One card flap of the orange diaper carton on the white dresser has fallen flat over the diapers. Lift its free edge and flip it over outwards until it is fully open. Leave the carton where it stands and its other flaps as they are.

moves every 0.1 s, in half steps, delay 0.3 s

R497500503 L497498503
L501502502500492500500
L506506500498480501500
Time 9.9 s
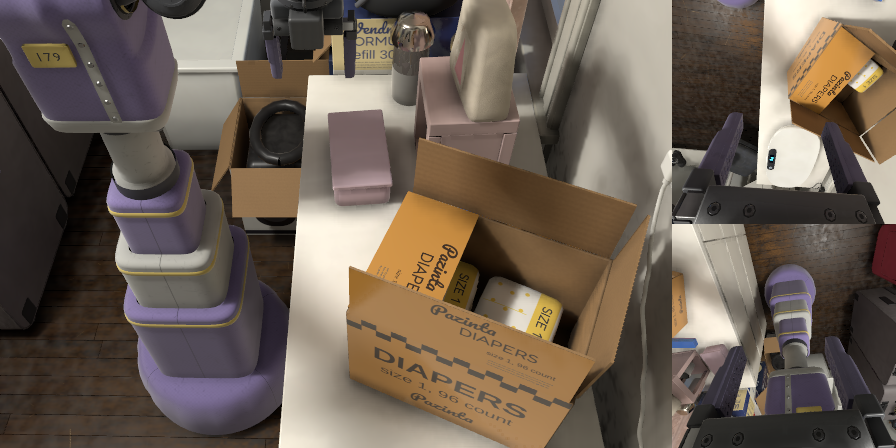C554 R399622356500600500400500503068e362586397 L488622390500600500600500497068e489586445

L514516496494456505500
L526524491491430508500
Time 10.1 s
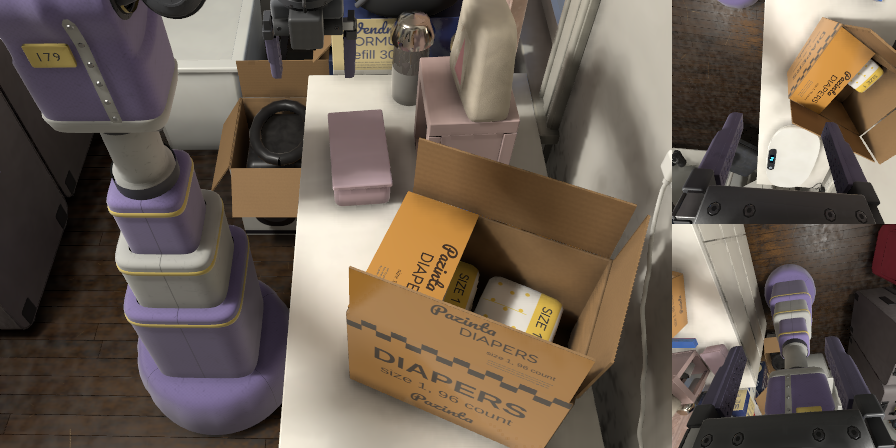C554 R399622356500600500400500503068e362586397 L488622390500600500600500497068e489586445

L532530489491416510500
L532532489492412512500e502502494
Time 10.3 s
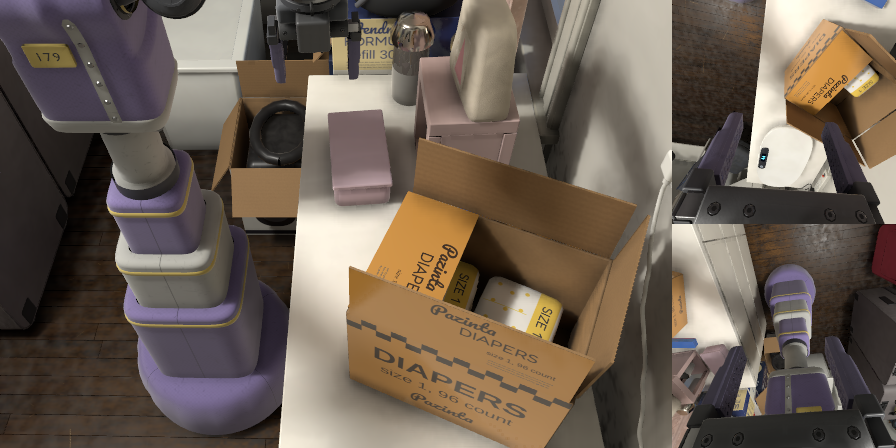C554 R399623356500600500400500503068e362586397 L490623389499600499600501509068e489586445

L531530488496412515500e500500492
L531528488495412517500e503502488
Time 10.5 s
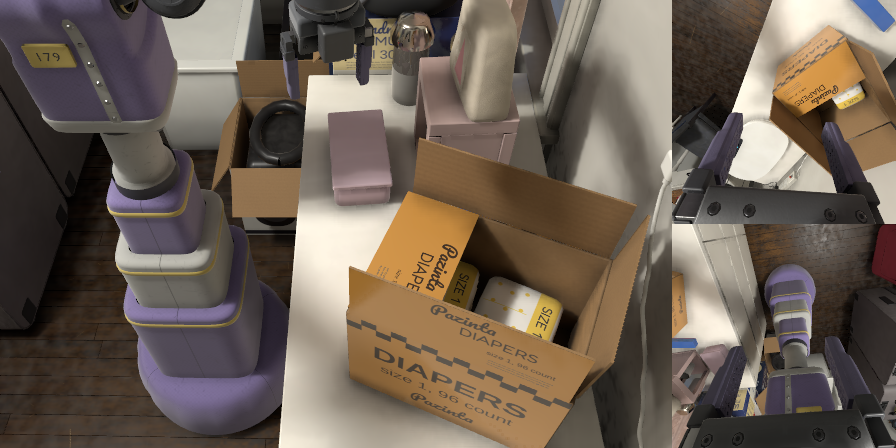C554 R399623356500600500400500503068e362586397 L492625388497600496595504530068e490587446

L533530487497412518500
L532530489499414518500
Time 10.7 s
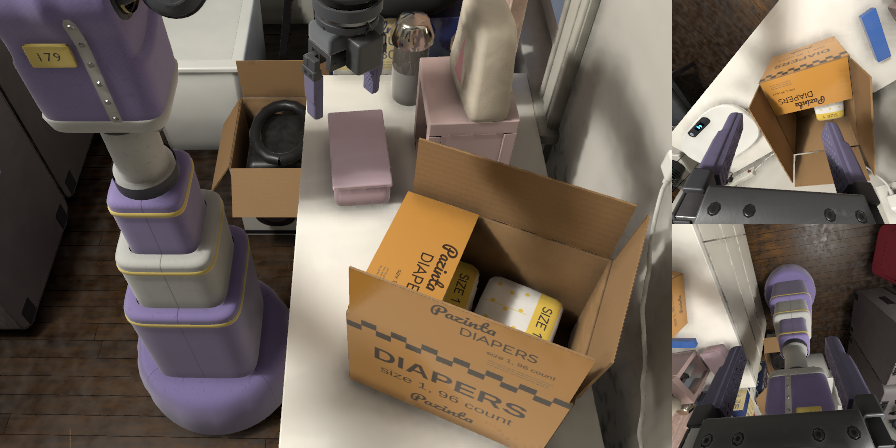C554 R400623356500600500400500503068e362586397 L497630386493599491574511566068e490587446

L532532489500414521500
L533530487500414523500
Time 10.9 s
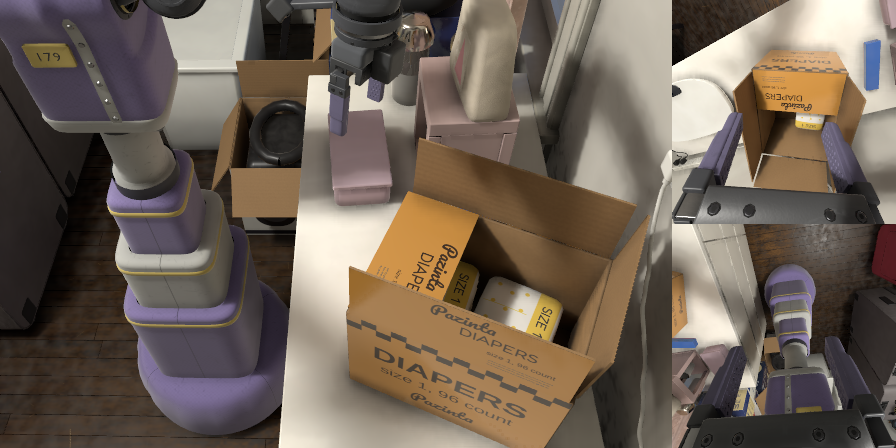C554 R399623356500600500400500503068e362586397 L501634384490599487547517587068e490587446

L533530487501414525500
L531530488502416528500e520534483
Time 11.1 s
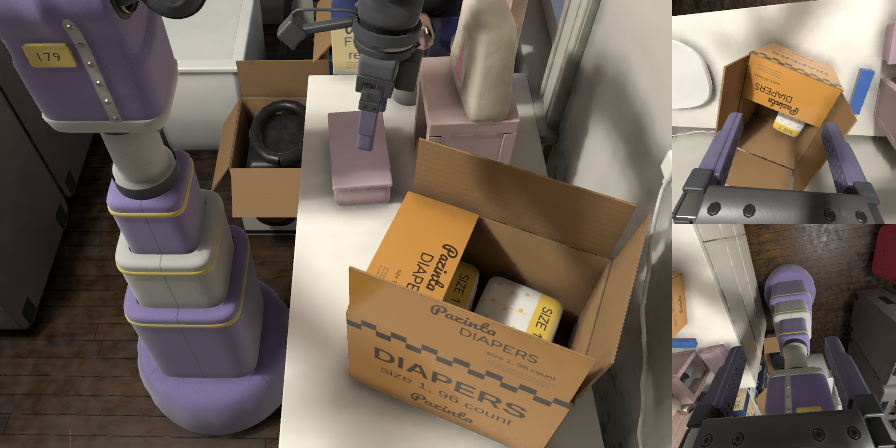C554 R399623356500600500400500503068e362586397 L505637382487598483514519597068e491588444

L531530488504416528500e523544484
L531530488506416531500e522546481
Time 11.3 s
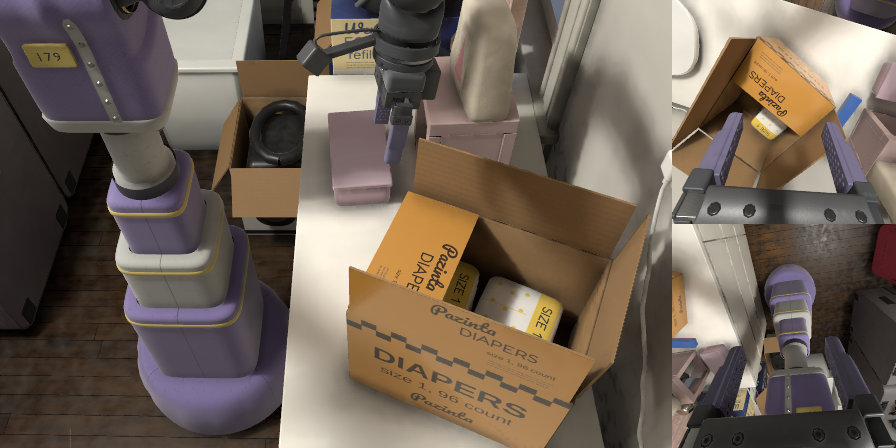C554 R399623356500600500400500503068e362586397 L509641380484596478480518596068e492590443

L531530488507418533500e521546479
L531530488509420534500e517548476
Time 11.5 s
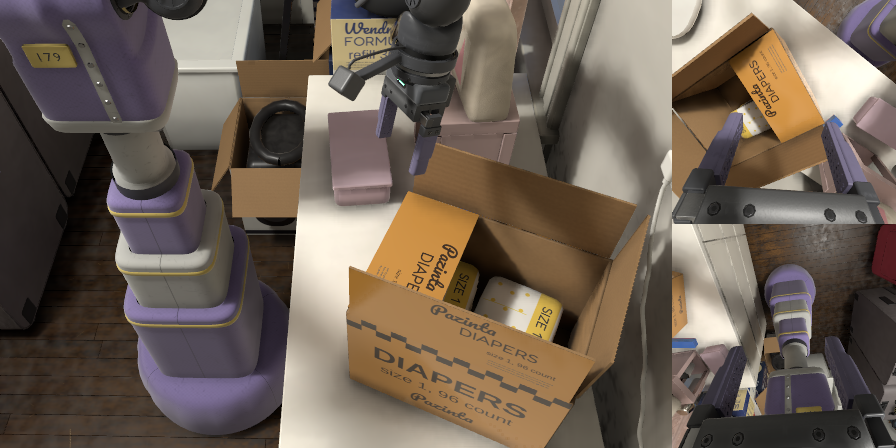C554 R399623356500600500400500503068e362586397 L513644379481595474448513585068e494593441

L530528490510424532500e514546475
L526524491508432529500e511546476
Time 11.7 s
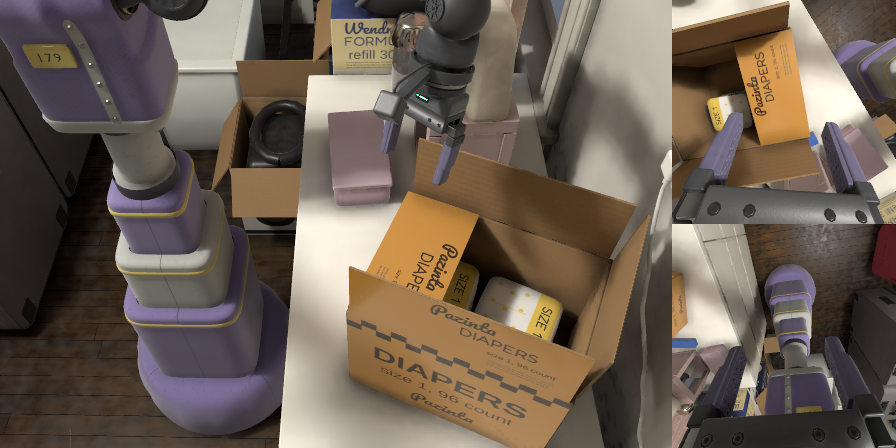C554 R399623356500600500400500503068e362586397 L517648377478593470423502564068e496598440

L518518495506450523500
L508512500504468516500
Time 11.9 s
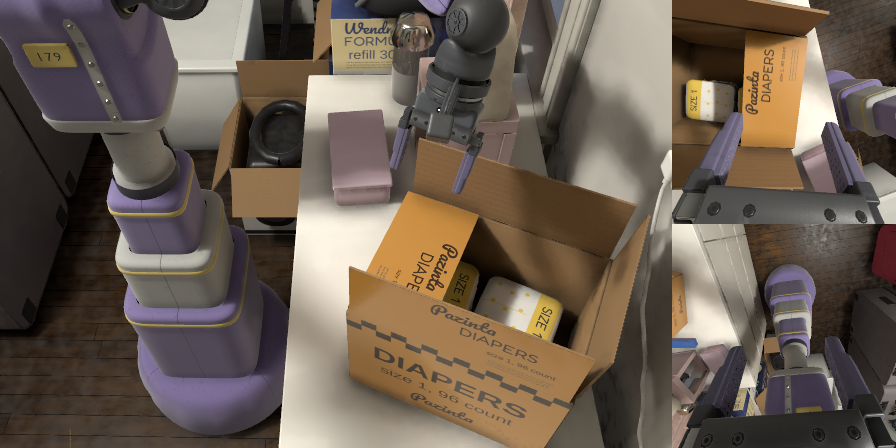C554 R399623356500600500400500503068e362586397 L521652375475591467408489538068e498602438

L501504502502484509500
L496500505501494502500
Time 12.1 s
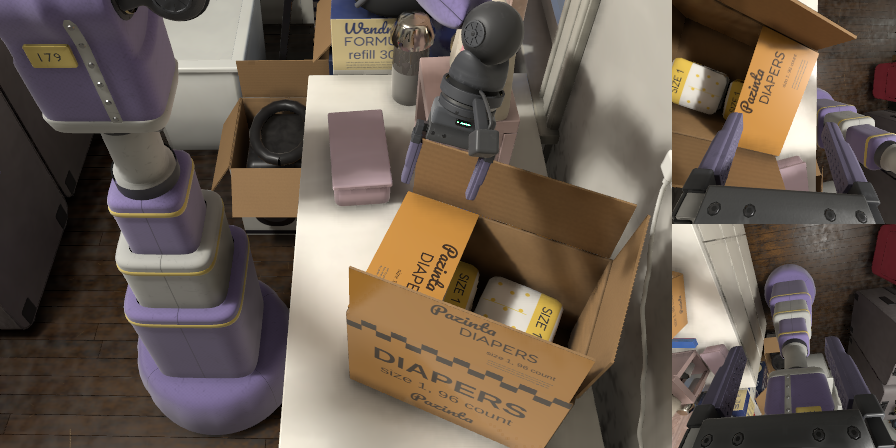C554 R399623356500600500400500503068e362586397 L524654374474589464404478514068e500607435

hold
hold
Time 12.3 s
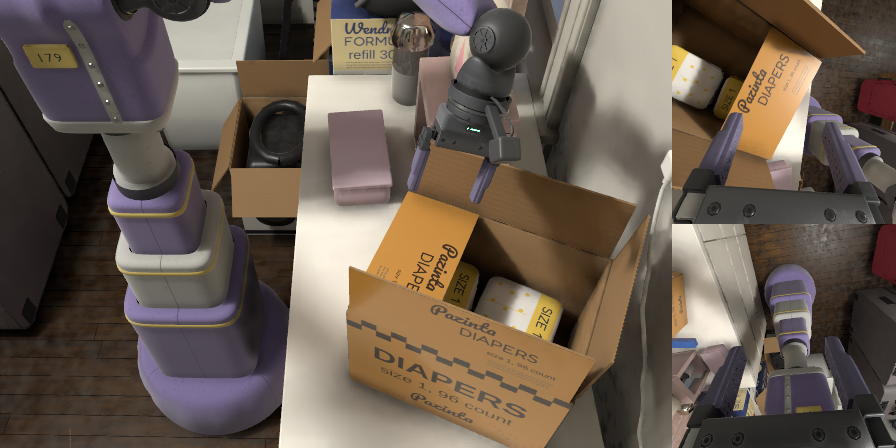C554 R399623356500600500400500503068e362586397 L525655373473588462404473505068e500609434

hold
hold
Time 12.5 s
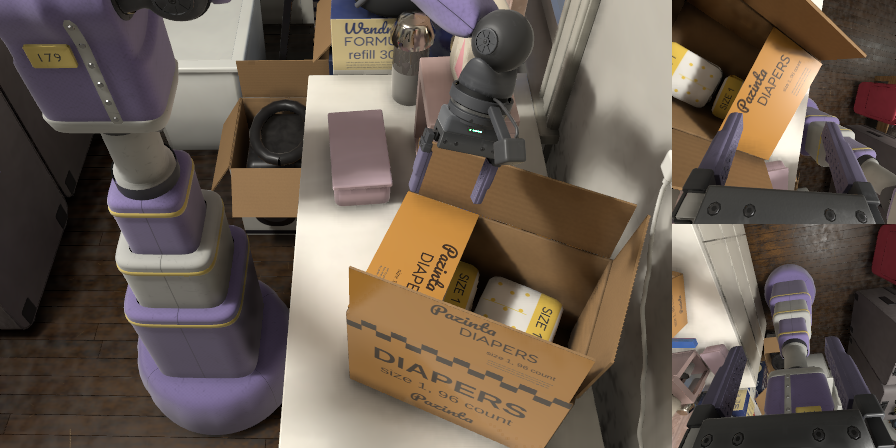C554 R399622356500600500400500503068e362586397 L526656373473589462404472503068e500610433

R496500505
R496510505e499526487 L492508506e504526501
R496528505e496554478 L492526506e507556504
R497544503e496570476 L494540507e506572502
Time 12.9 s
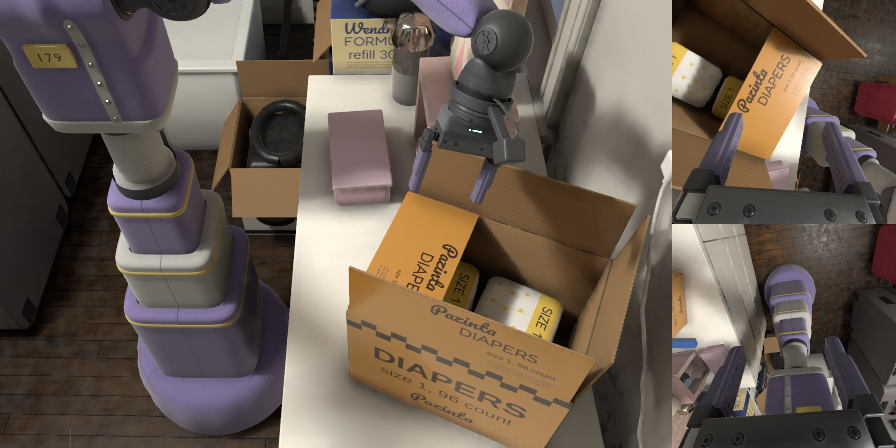C554 R399623356500600500400500503068e362586397 L526656373473589462404472503068e500610433

R498552501e498574477 L494550507e504576501
R497548503e499568481 L494548507e504570501
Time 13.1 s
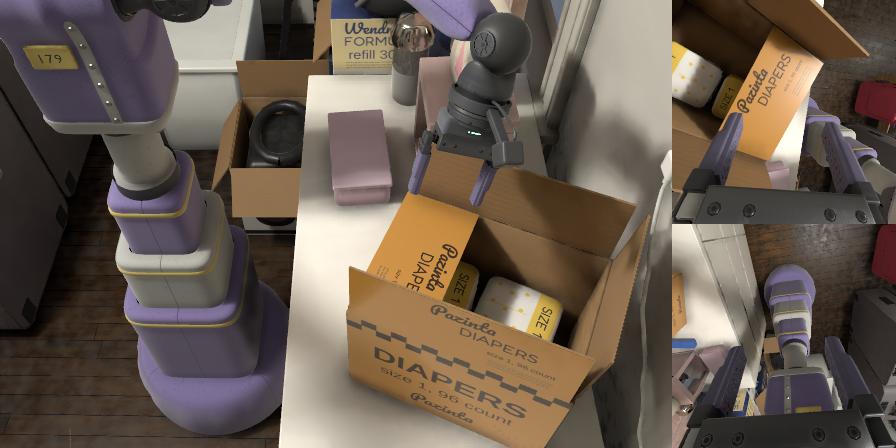C554 R399624356500600500400500503068e361588396 L525657373473589462404472503068e500612433

R496542505e502562486 L493542509e502560499
R496540505e506560487 L493540509e500552500
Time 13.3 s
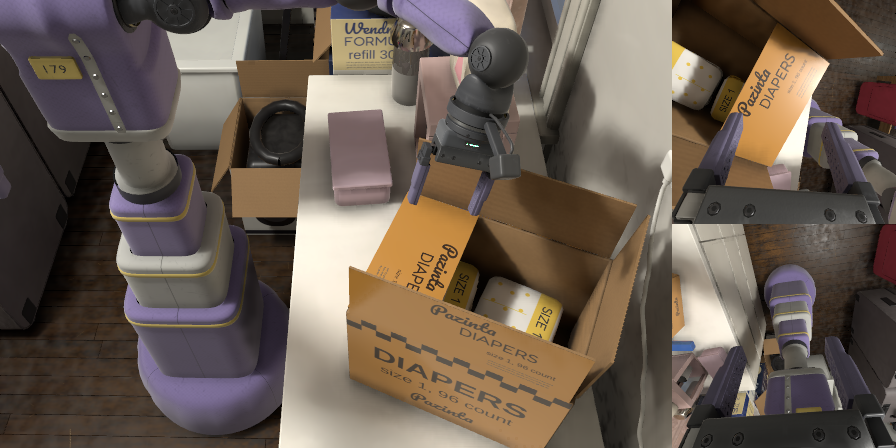C554 R399628356500600500400500503068e359595394 L525661373473589462404472503068e501620434

R496534505e510558488 L491532508e500546500
R496520505e513544491 L491518508e500536500
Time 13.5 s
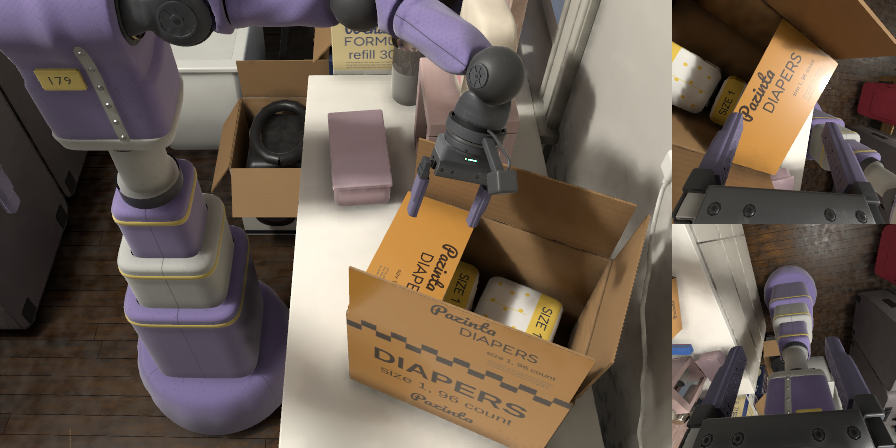C554 R399635356500600500400500503068e358603392 L526668373473589462404472503068e501628434

Re512522493 Le500520500
hold
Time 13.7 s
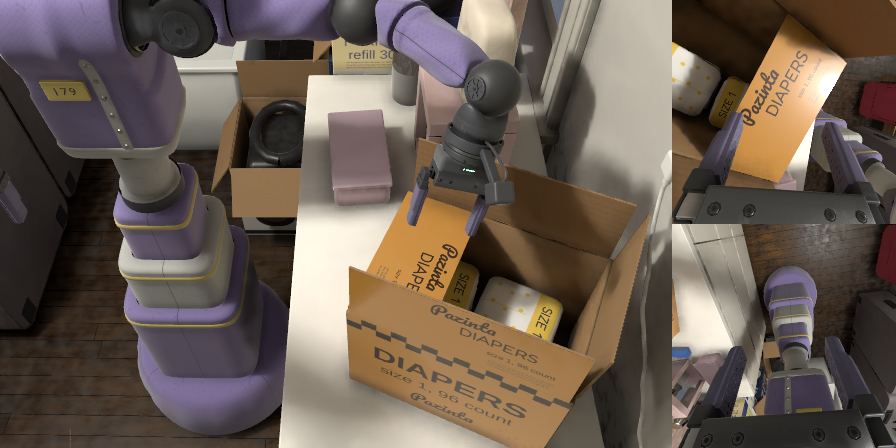C554 R399640356500600500400500503068e358609391 L526673373473589462404472503068e501633434

hold
hold
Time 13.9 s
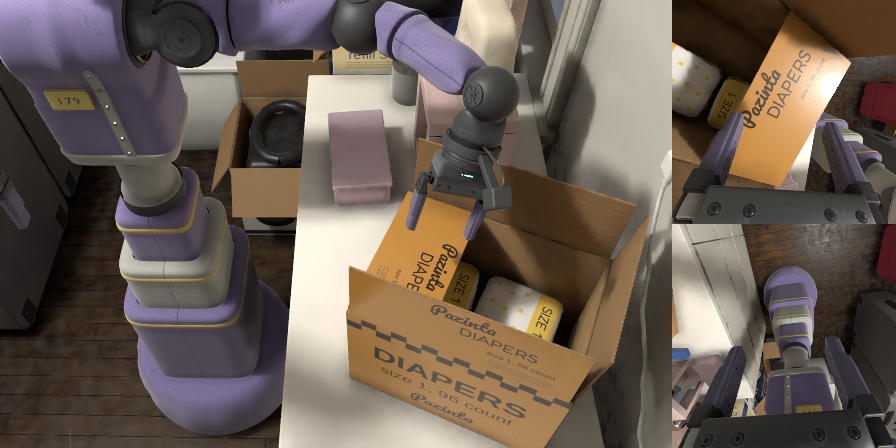C554 R399641356500600500400500503068e358614390 L526674373473589462404472503068e501637434

hold
L498524506501508498500
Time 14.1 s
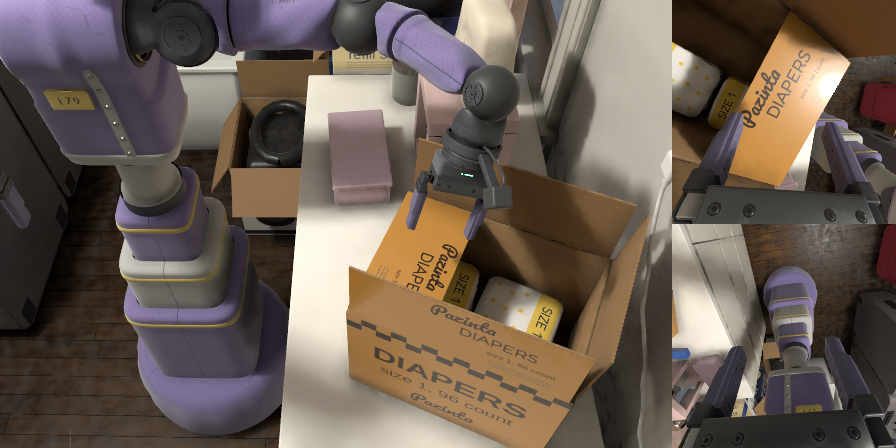C554 R399641356500600500400500503068e358615389 L526674373473589462404472503068e501637434

L501550504501516498500
L501566502502520499500
L499570504504522499500
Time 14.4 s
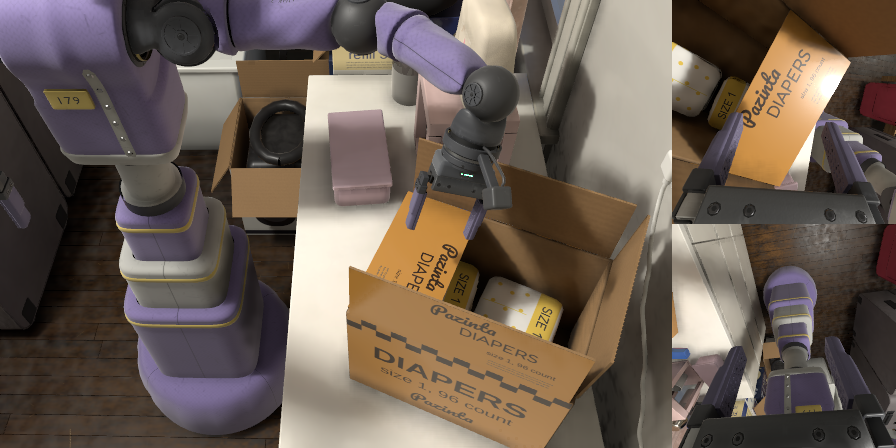C554 R399641356500600500400500503068e358615389 L525674373473589462404472503068e501637434

L493556502502514499500
L492534506
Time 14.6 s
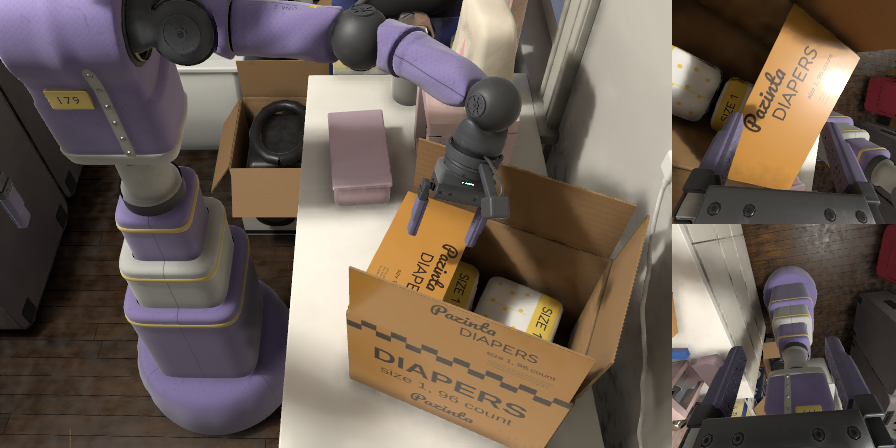C554 R399641356500600500400500503068e358615389 L526679373471589464404473509068e501644431

L488514511
L482502511
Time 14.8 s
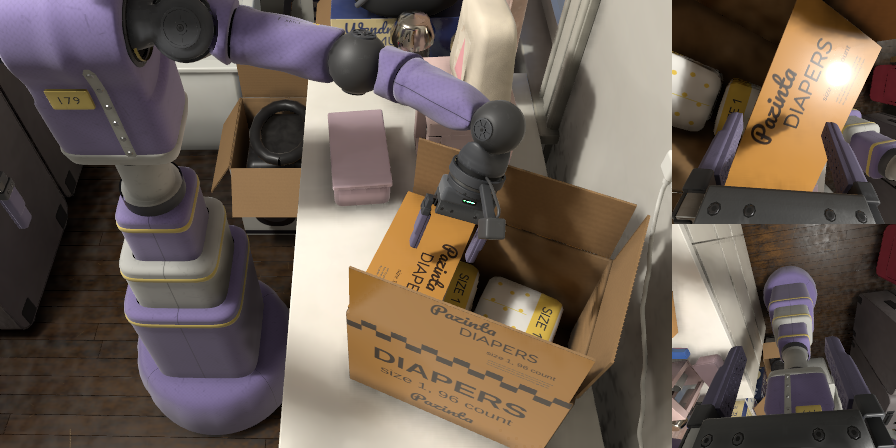C554 R399641356500600500400500503068e358615389 L527687372469589468405472516068e500649426

L482498511
L487498509
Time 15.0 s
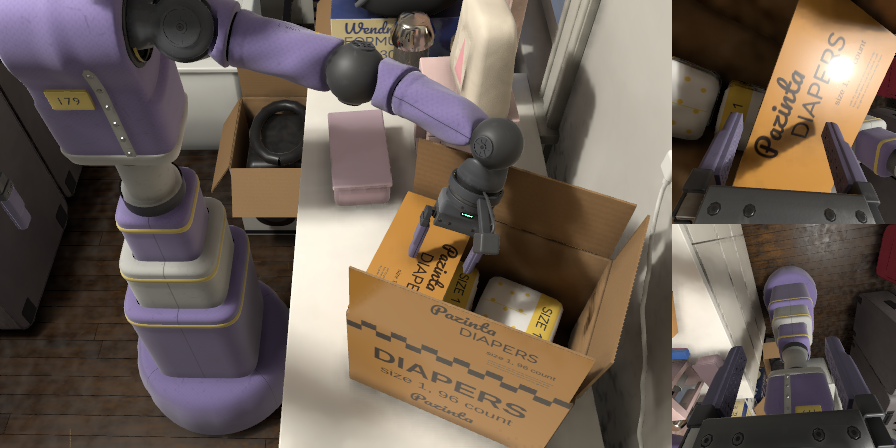C554 R399641356500600500400500503068e358615389 L527691372468589469405473518068e499651425

L490492507
L491486508
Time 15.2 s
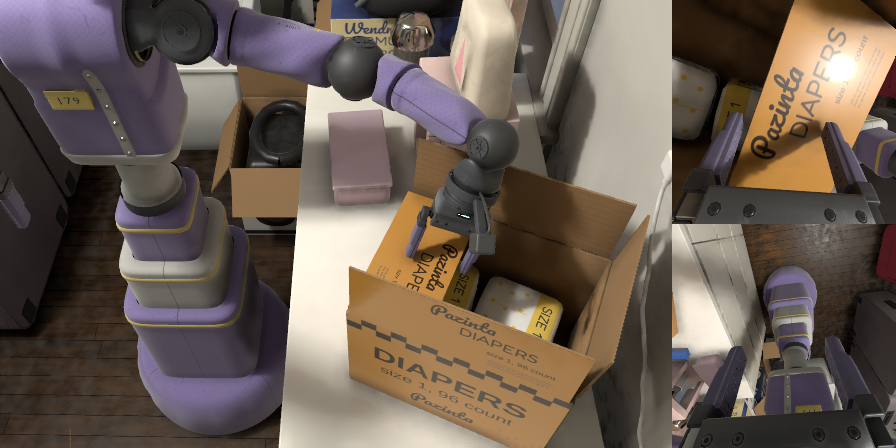C554 R399641356500600500400500503068e358615389 L526692373469590469405473518068e500650428

L491478508
L489472509
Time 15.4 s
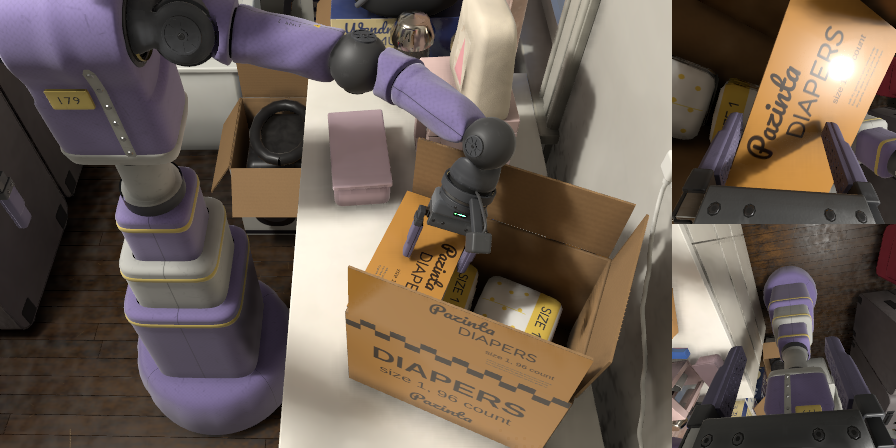C554 R399641356500600500400500503068e358615389 L525692373469590469405473518068e500650429

L487468509
L484462512
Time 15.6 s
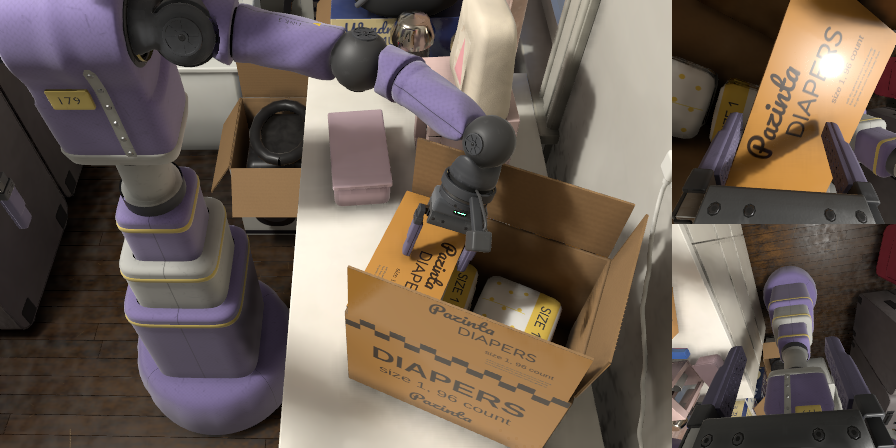C554 R399641356500600500400500503068e358615389 L525691373469590469405473518068e500649430

Re511504499 L479452515500502500500e505448518
L472446517e500424523
